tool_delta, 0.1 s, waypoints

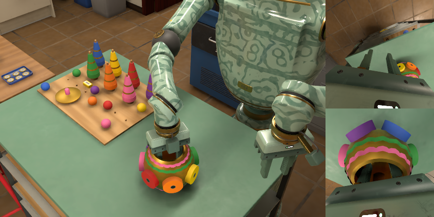R 9 770 648, 4 99 -10, 94 -1 35, 46. L 253 644 517, -1 100 0, -98 -1 -18, 40. Base. Camera 1700, -1 65 76, 100 2 0

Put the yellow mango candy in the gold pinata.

R500500443500499500500 L500501499 B501500500
